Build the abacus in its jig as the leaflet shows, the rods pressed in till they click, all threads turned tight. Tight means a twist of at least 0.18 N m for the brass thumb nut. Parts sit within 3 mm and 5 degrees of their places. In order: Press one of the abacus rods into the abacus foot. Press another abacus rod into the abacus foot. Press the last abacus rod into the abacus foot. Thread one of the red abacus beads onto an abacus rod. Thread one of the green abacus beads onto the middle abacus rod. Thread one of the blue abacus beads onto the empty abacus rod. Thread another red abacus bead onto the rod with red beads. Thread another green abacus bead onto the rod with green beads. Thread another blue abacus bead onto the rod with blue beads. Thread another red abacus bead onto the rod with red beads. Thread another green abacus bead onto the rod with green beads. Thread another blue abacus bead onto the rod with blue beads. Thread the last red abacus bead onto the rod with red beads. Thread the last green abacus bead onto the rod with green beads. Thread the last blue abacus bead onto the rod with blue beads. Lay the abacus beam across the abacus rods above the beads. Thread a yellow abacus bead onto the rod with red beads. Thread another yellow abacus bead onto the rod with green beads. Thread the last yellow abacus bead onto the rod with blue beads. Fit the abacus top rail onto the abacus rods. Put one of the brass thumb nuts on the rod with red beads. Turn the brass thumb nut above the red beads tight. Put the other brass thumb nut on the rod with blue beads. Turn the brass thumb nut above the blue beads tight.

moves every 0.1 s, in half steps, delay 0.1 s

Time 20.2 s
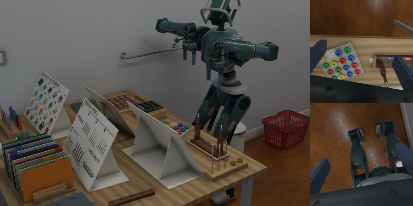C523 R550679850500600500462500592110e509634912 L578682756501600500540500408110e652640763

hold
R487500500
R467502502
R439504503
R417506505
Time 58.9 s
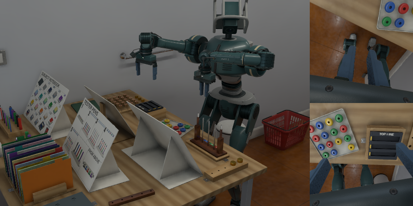C523 R484675764500600500424500566110e490641836 L562696741499600499427500569028e633638715

L463544486483518519500
L458548485482520519500
L457548486482522521500
L455548487483524523500
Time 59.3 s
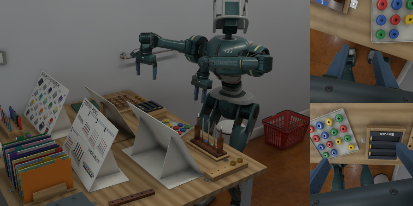C523 R484675764500600500424500565110e490641836 L556704739488599490436500577040e631641715

L455550487484524525500e496526495
L455548489485522524500e498528494
L455548489486522526500e500532494
L455548489486522526500e497534497
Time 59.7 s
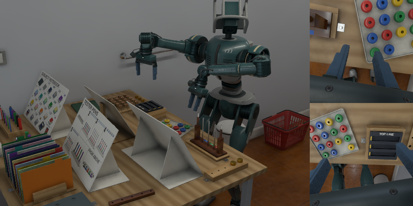C523 R484675764500600500424500565110e490641836 L546714736470594483450500586040e630647714

L455548489486522526500
L454548489489522528500
L454546489491522529500
L457544488493522528500
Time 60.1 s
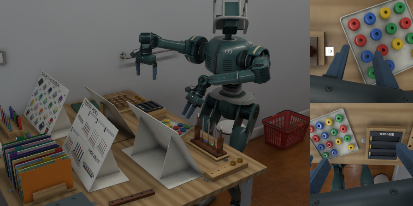C523 R484675764500600500424500566110e490641836 L537724734450585481465500594040e629655713

L460542489493520526500
L467536491493516522500
L475526494495512517500
L486514497
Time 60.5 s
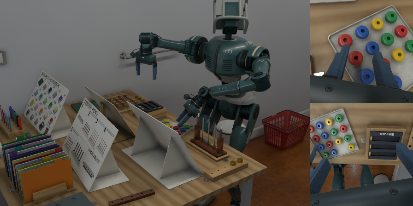C523 R484675764500600500424500565110e490641836 L528734732433573486480500598040e630667713

L495504498499502504500
hold
hold
hold
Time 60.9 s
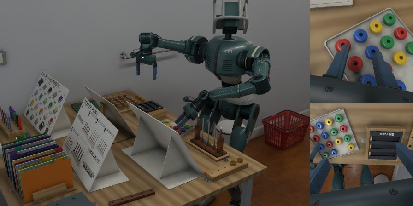C523 R484675764500600500424500566110e490641836 L527735732430570487482500598040e630668713

hold
hold
L499500498
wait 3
L504520499
L506538498
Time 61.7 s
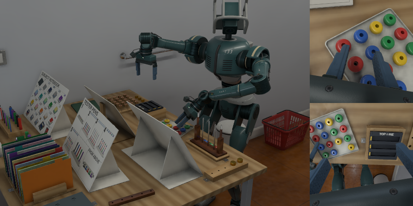C523 R484675764500600500424500566110e490641836 L527735732430570487481500598040e630668713

L506546498
L504540499
L502536499
L502532499
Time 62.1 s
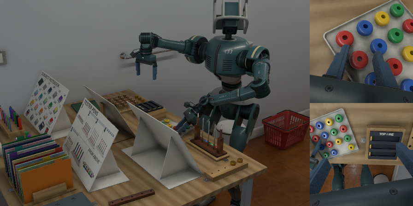C523 R484675764500600500424500566110e490641836 L528744731430571487481500598040e630673714

L500518500
hold
hold
L500500500500500500485
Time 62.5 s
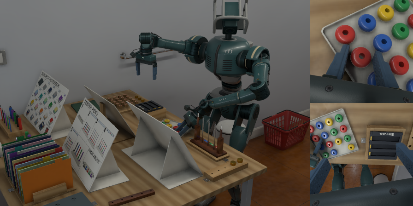C523 R484675764500600500424500565110e490641836 L528747731430571487482500598040e630676714

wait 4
L500500500500500500492
hold
hold
L500476500
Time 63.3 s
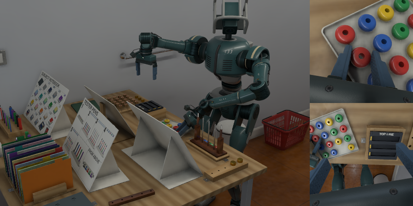C523 R484675764500600500424500565110e490641836 L528747731430570487482500598032e630676714

L504452499
L521428494500496500500
L543420491499490498500
L564416483500484500500
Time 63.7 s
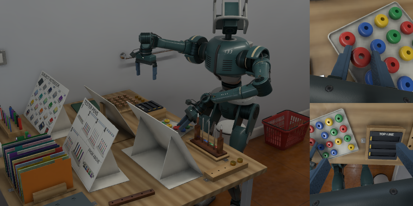C523 R484675764500600500424500566110e490641836 L531736731431570485480500598032e632670713

L576422481502482499500
L583424476502480499500
L581426472500480500500
L577430461500478500500
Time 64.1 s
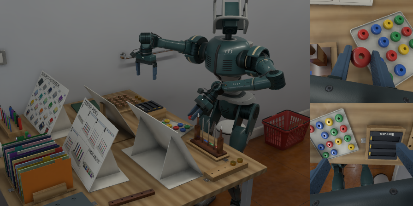C523 R484675764500600500424500565110e490641836 L549718725433570475465500594032e652659711

L574438447499476498500
L568446429499476498500
L558454413500476500500
L542466399500478500500
